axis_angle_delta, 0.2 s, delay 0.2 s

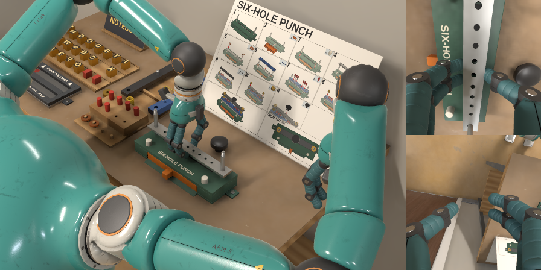R 382 -413 213, 0 0 -100, -25 97 0, 40, tips 0 -29 146, 12 28 146, -12 28 146. L 427 1 58, -2 1 -100, 100 2 -2, 21, tips 0 20 145, 12 -18 146, -12 -18 146. Base. Camera -252 -721 909, 55 54 -64, 71 -71 1

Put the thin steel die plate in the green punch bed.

right position: 0.0 0.0 0.0; gripper: 4.0; thumb: 0.0 0.0 0.0; index: 0.0 0.0 0.0; middle: 0.0 0.0 0.0
left position: 0.0 0.0 -0.7; rotation: -0.62 -0.78 -0.13 0.1; gripper: 0.7; thumb: 0.0 -2.6 -1.3; index: 0.0 2.2 -0.9; middle: 0.0 2.1 -0.9
base: 0.0 0.0 0.0
